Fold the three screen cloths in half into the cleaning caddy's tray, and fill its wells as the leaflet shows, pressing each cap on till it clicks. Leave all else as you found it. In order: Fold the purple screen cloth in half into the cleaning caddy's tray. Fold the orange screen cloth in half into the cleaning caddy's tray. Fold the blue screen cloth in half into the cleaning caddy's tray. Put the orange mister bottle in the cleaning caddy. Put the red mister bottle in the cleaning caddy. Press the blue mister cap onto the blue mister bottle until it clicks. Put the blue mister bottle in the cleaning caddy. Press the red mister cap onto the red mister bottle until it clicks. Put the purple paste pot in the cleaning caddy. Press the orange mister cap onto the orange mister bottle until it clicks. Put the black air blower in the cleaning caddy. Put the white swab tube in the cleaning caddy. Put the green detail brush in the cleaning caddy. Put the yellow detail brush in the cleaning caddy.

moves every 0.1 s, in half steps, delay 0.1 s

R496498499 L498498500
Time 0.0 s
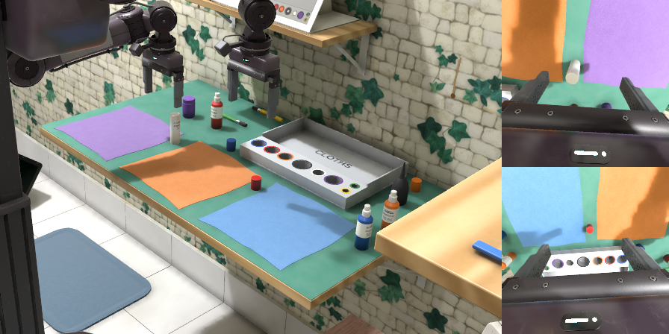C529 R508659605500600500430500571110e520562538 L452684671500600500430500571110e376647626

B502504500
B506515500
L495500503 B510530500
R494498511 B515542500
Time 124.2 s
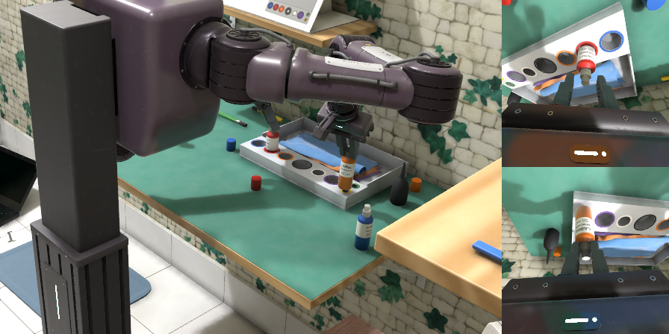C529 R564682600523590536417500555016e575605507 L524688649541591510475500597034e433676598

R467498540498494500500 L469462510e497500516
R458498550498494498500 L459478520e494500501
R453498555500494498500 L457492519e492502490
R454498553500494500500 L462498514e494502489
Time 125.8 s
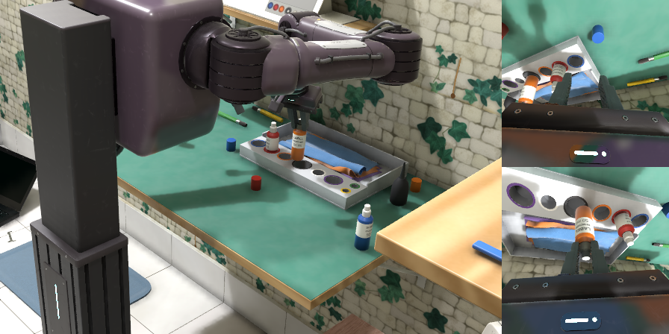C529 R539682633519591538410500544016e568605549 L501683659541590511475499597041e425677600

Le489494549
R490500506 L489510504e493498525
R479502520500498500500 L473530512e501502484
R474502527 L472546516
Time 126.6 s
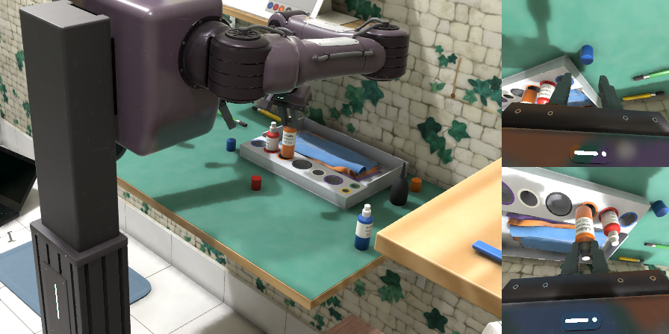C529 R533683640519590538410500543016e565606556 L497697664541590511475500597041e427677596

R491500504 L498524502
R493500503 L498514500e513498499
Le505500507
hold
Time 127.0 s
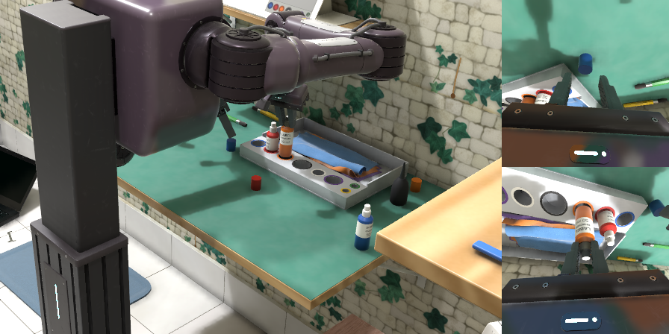C529 R532684641519590538410500543016e563607558 L497702664541591511475500597041e432676591

hold
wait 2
R501498496
L500498498
hold
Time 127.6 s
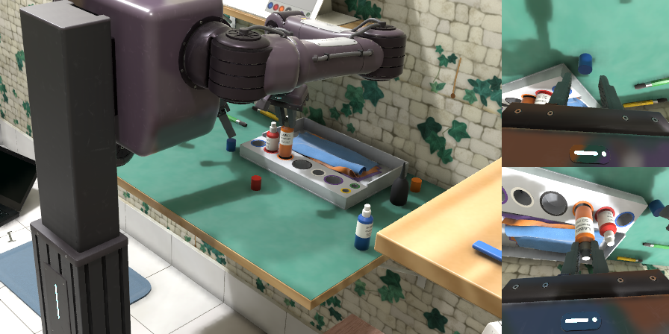C529 R532684641519590538410500543016e564607558 L496702664541591511475499597041e432676591

hold
hold
R498502498
R498506498
R498508498
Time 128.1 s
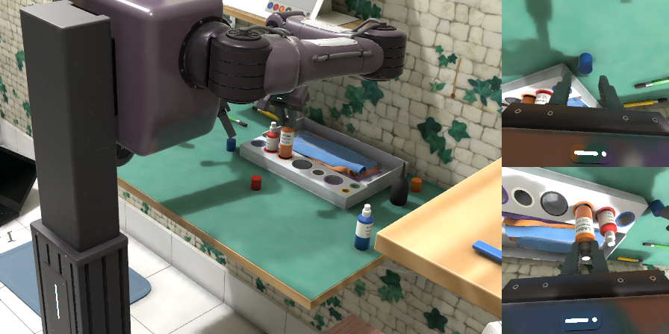C529 R532684641519590538410500543016e564607557 L497702664541591511475500597041e432676591

R498508498
hold
R500500500
hold
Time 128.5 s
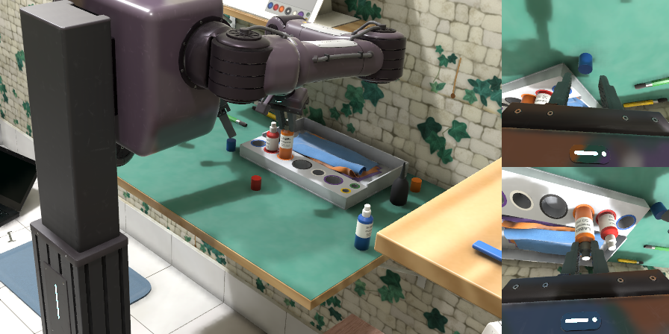C529 R532686641519590538410500543016e564608557 L497702664541591511475500597041e432676591

R498498498
hold
R498504498
R500512498
R500516498
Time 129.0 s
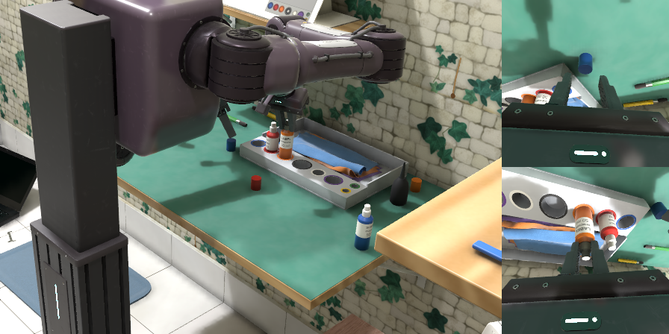C529 R532687641519590538410500543016e563608557 L497702664541591511475500597041e432676591

R498514498
R498514498
R498512498
R498508498
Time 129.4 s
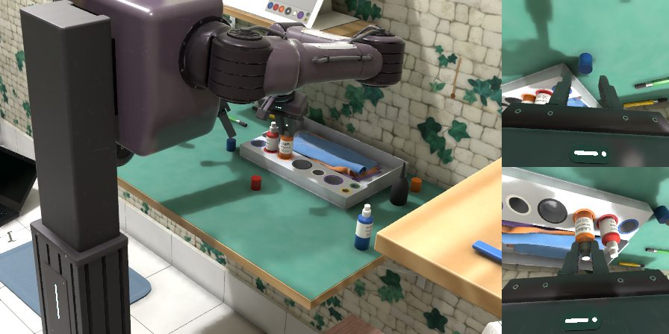C529 R532690641519590538410500543016e563611557 L497702664541591511475500597041e432676591

R498504498
R498502498
hold
hold
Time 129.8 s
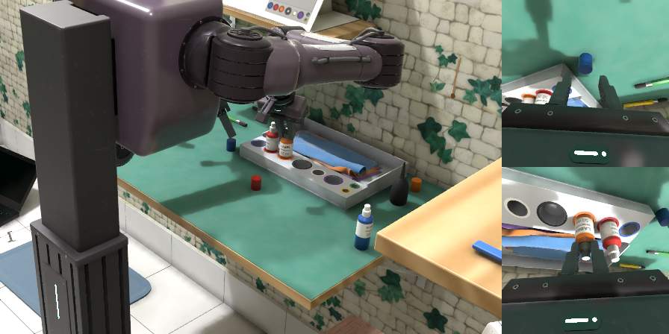C529 R532692641519590539410500543016e563611557 L497702664541591511475499597041e432676591

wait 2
R498500500500500502516
hold
R498498498
hold
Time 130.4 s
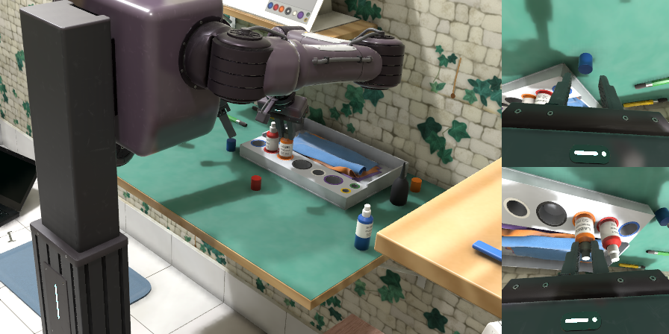C529 R532692641518590539410500543016e563611557 L497702664541591511475500597041e432676591

hold
hold
hold
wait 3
R499484496 L500502498500500502500
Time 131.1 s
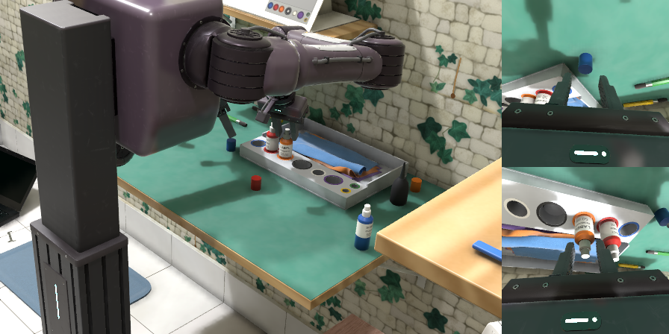C529 R532692641518591538410500543032e563611557 L497702664541591511475500597041e432676591

R500468490500500500503e505476497 L502504498497500505497
R508456473498502500500e514474485 L506506499496500509500
R516454454498506500505e523478468 L506510501497500514500
R527470434500510500500e527484451 L502510498497500512500
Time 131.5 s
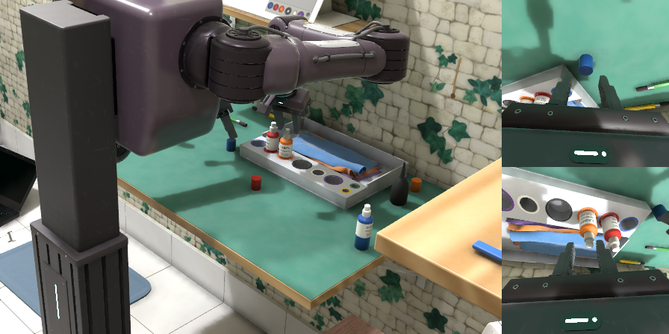C529 R533685637519591538410500544032e565608555 L498703664536593509475500597041e429677596

R536490420498514500506 L500504498
R541500413498514502500
R541500415498514502500e528496426 L498500498500500502500
R539500414498516502500e524476429 L498500498
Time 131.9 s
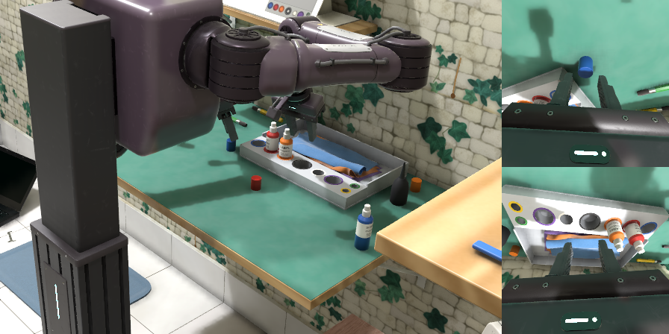C529 R541682620522591535415500553039e571606542 L498704664532594508475500597038e427677601

R537498416498516502503e518476426 L498500500
R537498416498514502500e515486419 L498500500500500500500
R539500414498514502500 L498502498500500502500
R539500416498514502500 L500502498499500504500
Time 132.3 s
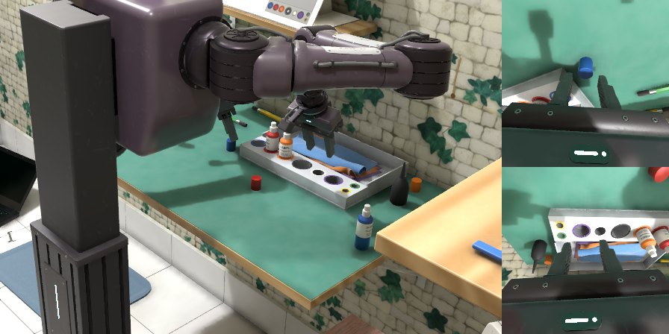C529 R550682601524592531422499562042e575602524 L498705664531595508475500597038e427677602

R537500416498514502503 L500504500499500504500
R537502416498516502500 L498508500499500506500
R537502416498516502500 L498514500498500508500
R535504415496516501500 L498516500
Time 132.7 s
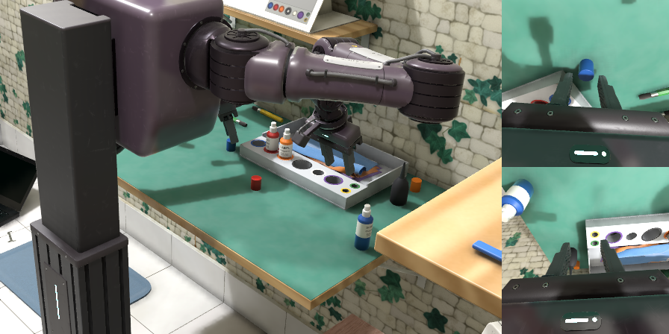C529 R558683582526593527430499571045e574602502 L498707664527596507475500597038e426677605

R531506415496516501500 L498516500500500502500
R528508416498516502500 L498518500
R527506422498516502500 L498518500
R521504441498512502500 L496514499
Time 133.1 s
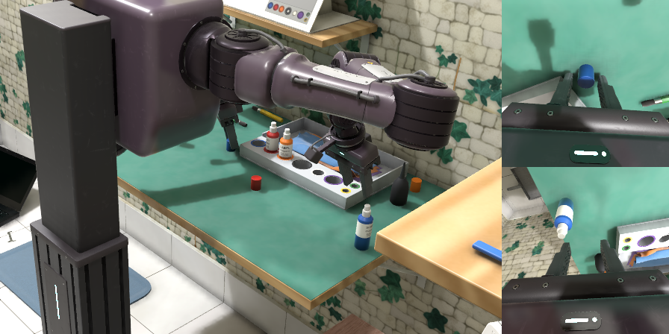C529 R566684563528593522439500579045e566603481 L499711664525597507475500597038e428677604

R512502462498508502500 L498510500
R506500481
R501500494500502500500
hold
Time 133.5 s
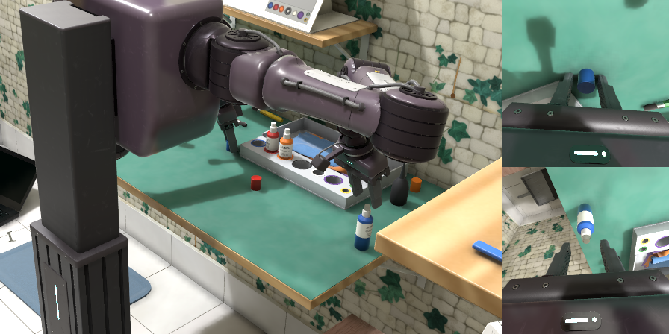C529 R569685556528594520443500582045e560603471 L498713664525597507475500597038e429677601

hold
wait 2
R496498501
R495498503 L496500501
hold
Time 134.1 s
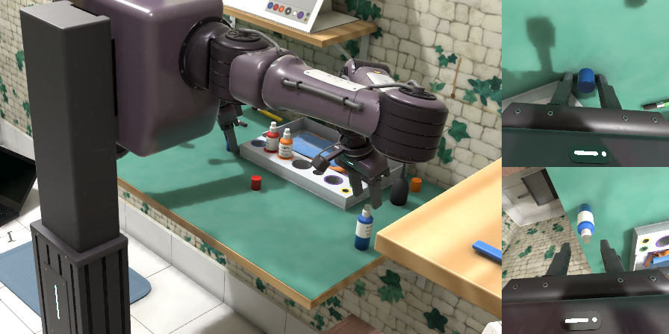C529 R568685556528594520443500583045e559604471 L498713664525597507475500597038e429677601

hold
L498498500
hold
R498500502500500498497
R498506502500500498497
R500514502503500497500
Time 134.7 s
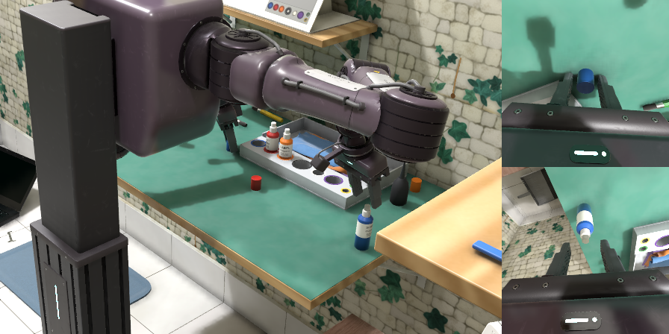C529 R568685556529594520443500582045e560604472 L498713664525597507475500597038e429677601

R503522503503500495500
R503526505503500497493
R501526504
R502522502
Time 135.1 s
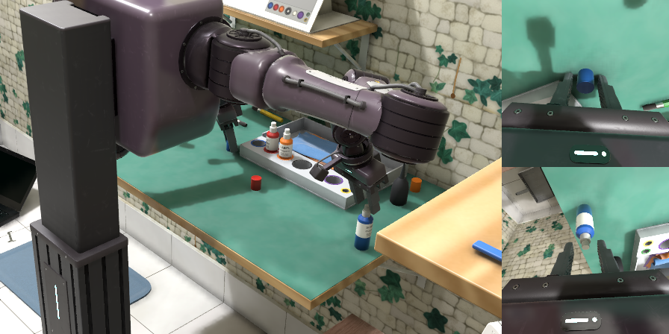C529 R569690557531593521443500582035e560604472 L498713664525597507475500597038e429677601

R500516502
R498510502
hold
hold
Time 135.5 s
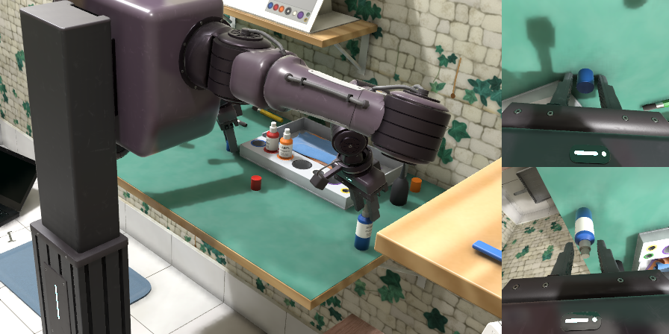C529 R570694558531593521443500582035e560605473 L498713664525597507475500597038e429677601

hold
R498498500500500500465 L498500500500500500462
hold
hold
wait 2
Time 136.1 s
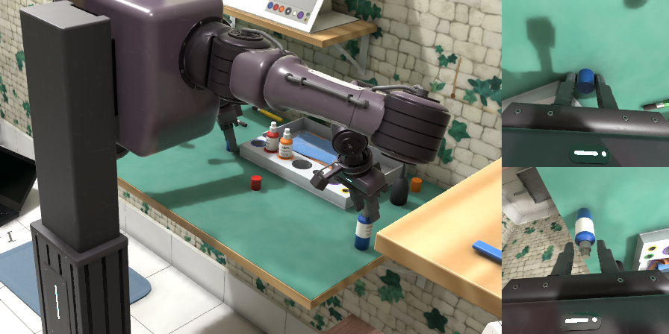C529 R570694557531593521443500582035e560605473 L498713664525597507475500597024e429677601

hold
R496502499
L498498502
hold
hold
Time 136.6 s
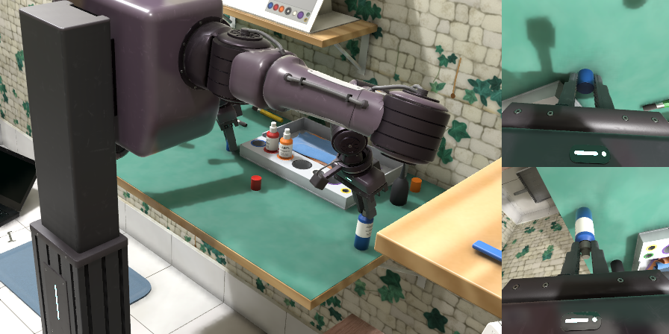C529 R570694557531593521443500582016e560605473 L498713664525597507475500597024e429677601

hold
R497492503500498500500 L496484501
R494482509500496500500 L495466505
R487470522500494500500 L486450515
R478464536500490498500 L478444524
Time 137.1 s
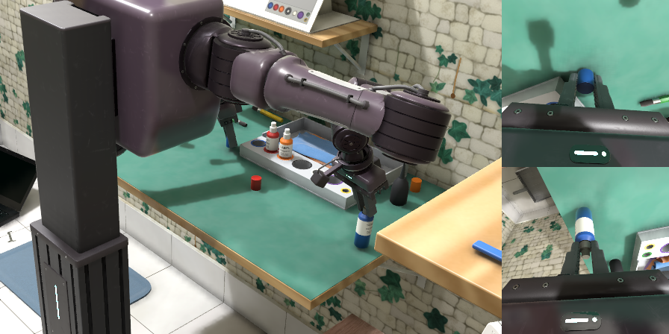C529 R570692558530593522442500582016e561605473 L498709665525597507475499597024e427677605

R463472555500486498500e537492563 L478460524
R452484571500482500500e548488588 L484480519
R449490577498480500500e547494604 L486490515
R449490577500482500500e535498604 L486492515
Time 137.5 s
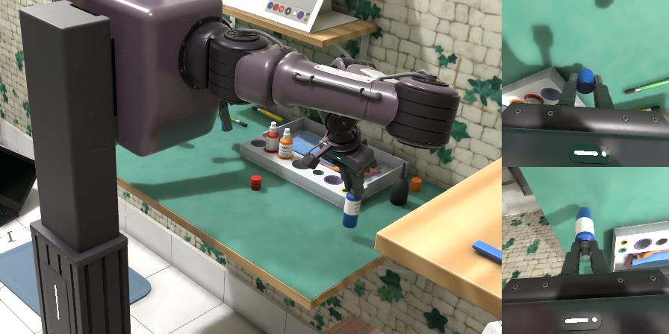C529 R563687570528592525434500575016e568603486 L494701669525597507475500597024e423676612

R447490576500482500500 L486492515
R445490574500480500500 L484490515
R445490576502480500500 L484488517
R447490576502482500500 L484488519
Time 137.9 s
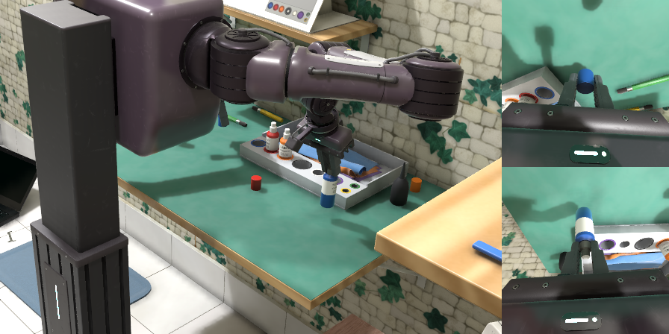C529 R552685587524593528424500565016e575603509 L492699673525597507475500597024e423675614

R447490574500482500500e498494596 L480488524
R445492574500482500500e490492594 L478488526e502496517
R444494572500482500500e482496590 L479488522e502496517
R442494571500484500500 L484490519e503496513
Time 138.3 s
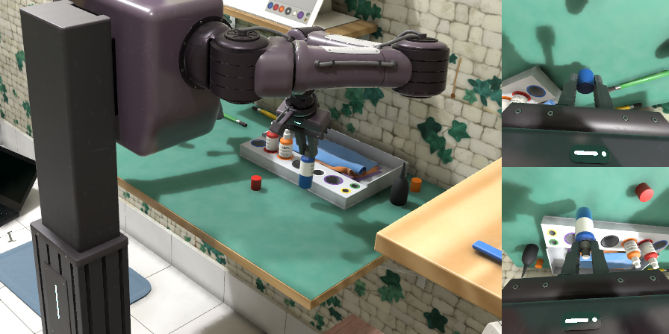C529 R540684604520593532415500553016e574602530 L488696678525597507475500597024e423675617

R440494569502484500500 L486492515e506496511
R438496566502484500500 L492494510
R438496566502484500500 L495496505
R437496564500484500500
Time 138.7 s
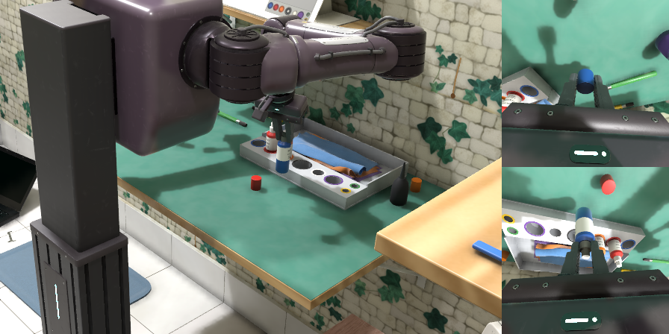C529 R527683621516593534409500542016e569602548 L485695682525597507475500597024e423674619

R437496564500484500500 L498498500
R440496567502486500500e456498562 L496496501
R456498572502488500500e457496556 L492494507
R473500578500490500500 L492494510e507498506
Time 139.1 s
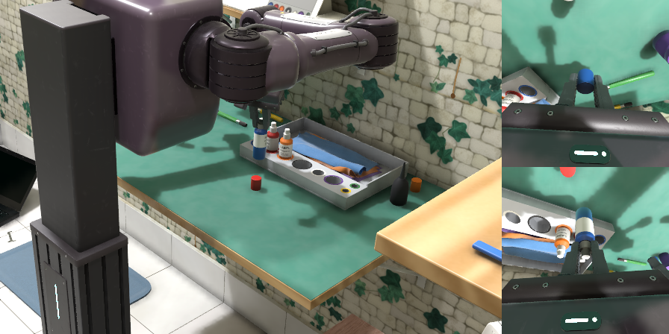C529 R514683636512593535405500532016e559603564 L485695683525597507475500597024e423674619

R499500578500494500500 L494496509e510494502
R520502570 L497496503e508494502
R524504550 L498498500e505500503
R519500533 Le505500503
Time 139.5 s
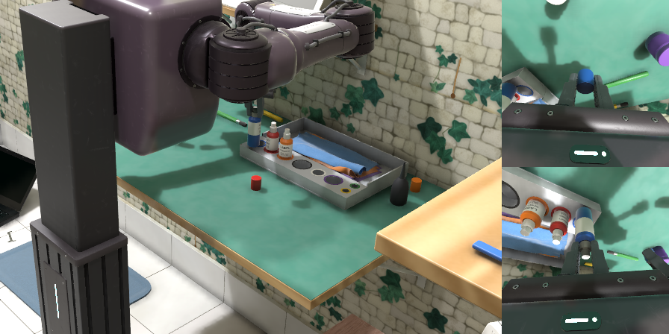C529 R513683653510593535404500527016e551602573 L483694686525597506475500597024e424674620

R509498514
R503498503
hold
R501498496
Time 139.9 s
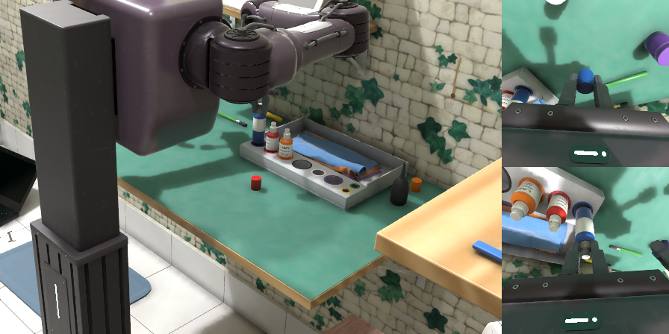C529 R515684659510593536404500527016e549603574 L483694686525597507475500597024e423674620

hold
L500498498
R501498494
L503498497
R501498494
